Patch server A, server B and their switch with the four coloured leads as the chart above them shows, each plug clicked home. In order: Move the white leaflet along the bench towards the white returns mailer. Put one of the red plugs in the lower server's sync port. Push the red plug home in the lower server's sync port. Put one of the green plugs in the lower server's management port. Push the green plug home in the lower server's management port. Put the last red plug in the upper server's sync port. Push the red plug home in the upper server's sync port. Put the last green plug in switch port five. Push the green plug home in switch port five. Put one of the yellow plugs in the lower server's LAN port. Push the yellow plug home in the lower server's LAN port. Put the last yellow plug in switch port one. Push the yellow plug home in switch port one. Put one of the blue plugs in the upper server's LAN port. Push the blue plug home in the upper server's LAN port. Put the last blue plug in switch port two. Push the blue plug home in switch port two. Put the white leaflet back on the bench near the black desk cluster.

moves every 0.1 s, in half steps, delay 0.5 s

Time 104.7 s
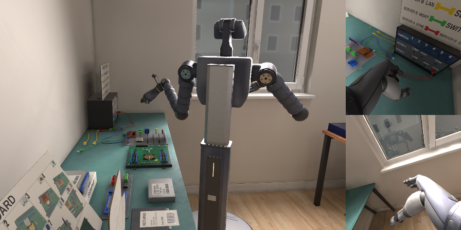C515 R624579724420557519522499598096t515488623i521606624m504606625r487607622l472604602e690598633 L445607754453569554560480577017t515476624i515431625m506457574r491460565l478461559e517615691

B500500531
L500500500 B500500535
B500500539
B500500544
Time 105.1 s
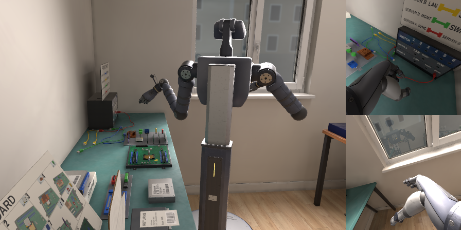C515 R620579727419557515518500598096t515488623i521606624m504606625r487607622l472604602e690598639 L440607749450569552557481580017t515476624i515431625m506457574r491460565l478461559e514615688

R499500501 L499500499 B500500548
B500500552
B500500555
L499500499 B500500559
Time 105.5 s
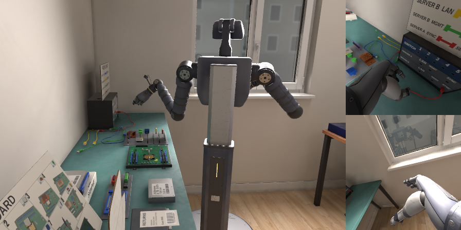C515 R612580731418557508510500600096t515488623i521606624m504606625r487607622l472604602e688598648 L430607737446569548550481584017t515476624i515431625m506457574r491460565l478461559e510615684

B500500562
B500500566
B500500568
B500500571
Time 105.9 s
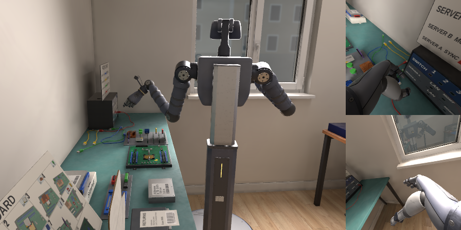C515 R596580736418557496495500600096t515488623i521606624m504606625r487607622l472604602e683598664 L415607716440569540538481591017t515476624i515431625m506457574r491460565l478461559e502615674

B500500574
L500500497 B500500577
B500500578
B500501580
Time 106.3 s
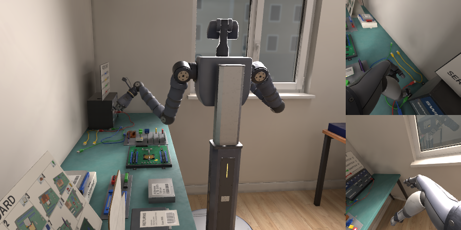C515 R571580738421557479474500597096t515488623i521606624m504606625r487607622l472604602e670598690 L399607679433569526517481597017t515476624i515431625m506457574r491460565l478461559e492615655

B500501582
B500501584
B499501585
B499501585
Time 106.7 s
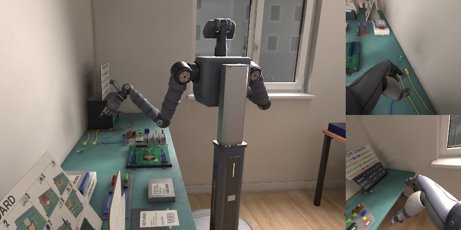C515 R545580735428557461453500588096t515488623i521606624m504606625r487607622l472604602e653598711 L391607638429569510495481598017t515476624i515431625m506457574r491460565l478461559e487615636

R500498497 B500501586
B500501587
B500501587
B500501586
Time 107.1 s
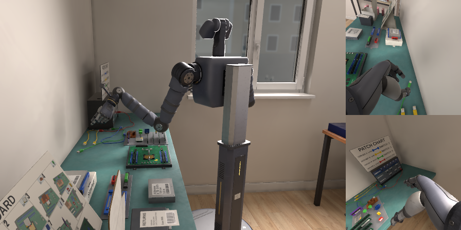C515 R522580726438557446435500576096t515488623i521606624m504606625r487607622l472604602e635598724 L392607598428569494474481595017t515476624i515431625m506457574r491460565l478461559e486615619

B500501586
B499501586
B499501585
B499501583
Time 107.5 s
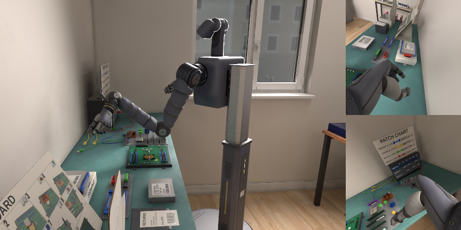C515 R494580707456557431415500553096t515488623i521606624m504606625r487607622l472604602e599598739 L408607547433569473447481583017t515476624i515431625m506457574r491460565l478461559e492615591

B500501582
B500501580
B499501578
B499501575
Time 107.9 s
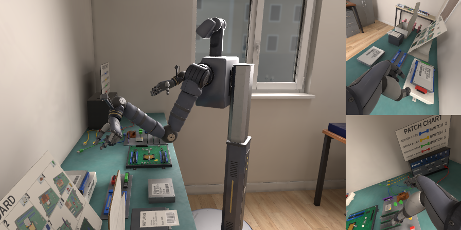C515 R477580686473557423405500532096t515488623i521606624m504606625r487607622l472604602e576598742 L429607511441569459430481569017t515476624i515431625m506457574r491460565l478461559e500615576

B499501574
B499501571
B499501568
L499498501 B500501565
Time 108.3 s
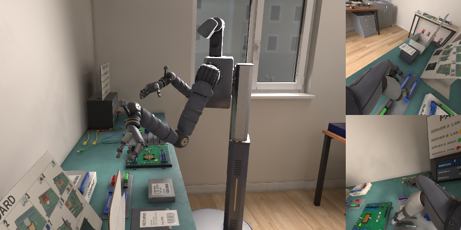C515 R465580661493557418400500508096t515488623i521606624m504606625r487607622l472604602e546598739 L462607479453569445415481549017t515476624i515431625m506457574r491460565l478461559e514615560

B499501561
B499501557
R500500503 B499501555
B500501552
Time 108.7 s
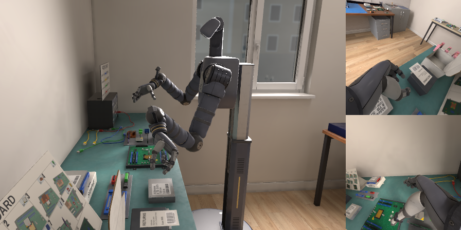C515 R459580633514557419401500483096t515488623i521606624m504606625r487607622l472604602e516598727 L502607456468569436405481526017t515476624i515431625m506457574r491460565l478461559e534615546

B499501547
R500500500 B499501542
L499500501 B499501538
B500501534
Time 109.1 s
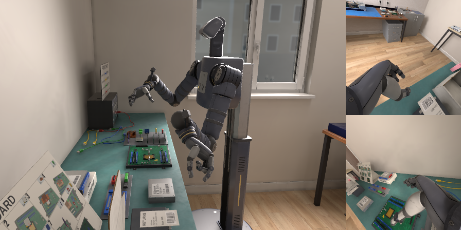C515 R460580612529557423406500465096t515488623i521606624m504606625r487607622l472604602e498598715 L534607446481569431402481508017t515476624i515431625m506457574r491460565l478461559e549615540

B500501530
R499500501 B499501525
B499501520
B500502516
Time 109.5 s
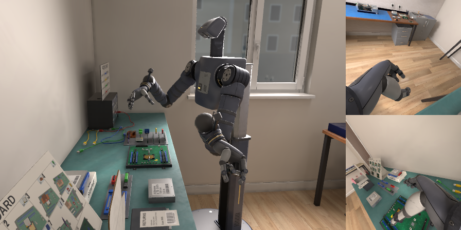C515 R462580596539557428412500452096t515488623i521606624m504606625r487607622l472604602e487598705 L559607442490569429402481494017t515476624i515431625m506457574r491460565l478461559e560615538

R500500503 L499498501 B500502512
B499502506
L497500500
hold
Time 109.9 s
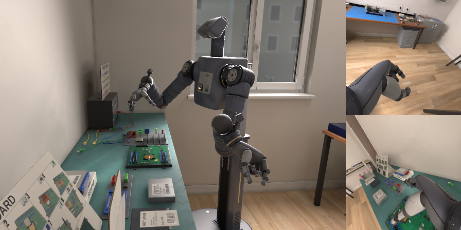C515 R465580587545557432417500445096t515488623i521606624m504606625r487607622l472604602e481598698 L574607442497569428403481486017t515476624i515431625m506457574r491460565l478461559e567615537

hold
hold
hold
B500500500
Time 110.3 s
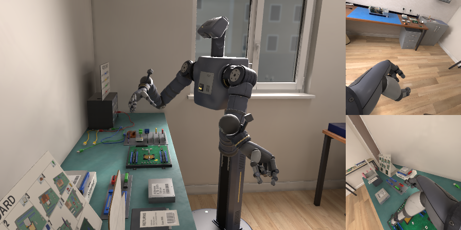C515 R466580584547557433418500442096t515488623i521606624m504606625r487607622l472604602e480598696 L580607442499569428403481483017t515476624i515431625m506457574r491460565l478461559e569615537

Ri499500500m500490500r500497501
Ri497500500m500466493r500476499l501488505
Ri495500500m501445471r501442481l505457504
Ri495500500m502450457r502439455l507437481
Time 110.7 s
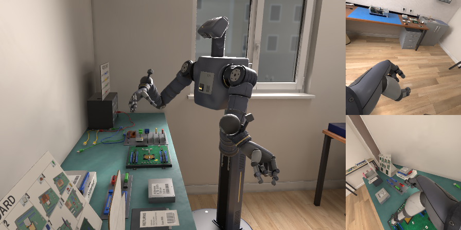C515 R466580584547557433418500442096t515488623i521606624m504606625r487607622l472604602e480598696 L580607442499569428403481483017t515476624i515431625m506457574r491460565l478461559e569615537

Rm502472461r502461450l505449457
Rm501491479r502488466l503476457
Rm501498492
Rm500499494l500501491
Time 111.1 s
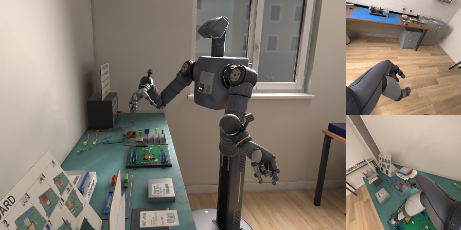C515 R467580584547557433418500442092t515488623i519606624m504584622r487592622l473598606e480598696 L580607442499569428403481483017t515476624i515431625m506457574r491460565l478461559e569615537

Rr500500498l500501497
Rm500500497r500501496l500501497
hold
Rr500500498
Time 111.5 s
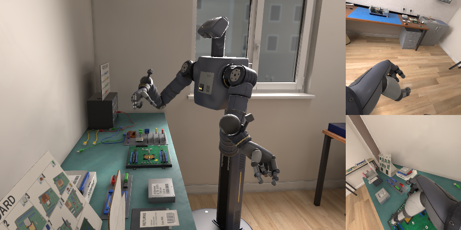C515 R466580584547557433418500442072t515488623i515605624m506544580r489540573l478538570e480598696 L580607442499569428403481483017t515476624i515431625m506457574r491460565l478461559e569615537

R496502501500502500500t500505502i500489502r500500499
R486508505500506500500t500512502i500483502
R473518509501512501500t500511501i500484501
R456528514501518501500t500512500i500489500
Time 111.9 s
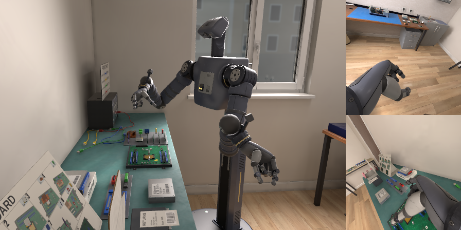C515 R466580584547557433418500442072t515488623i515605624m506543574r490540568l478539560e480598696 L580607442499569428403481483017t515476624i515431625m506457574r491460565l478461559e569615537

R441536519503524500500t500509500i500489500
R428544522504530502500t500511500i500488500
R421548521503532503500t500512500i500489500
R420550522504534502500t500510500i500489500
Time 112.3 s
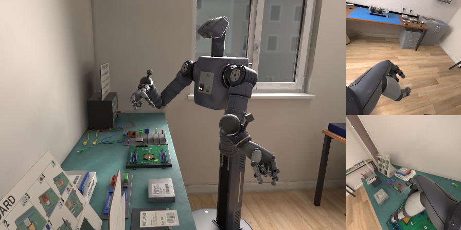C515 R463582585544558431416500446054t515498625i515590626m506543574r490540566l478539560e481598698 L580607442499569428403481483017t515476624i515431625m506457574r491460565l478461559e569615537

R418550523504534502500t500510500i500495500
R418550523504534502500t500509500i500495500
R420550522503534500500t500506500
R420550522504534502500t501513497i502482496m500500499r500500499l500500499
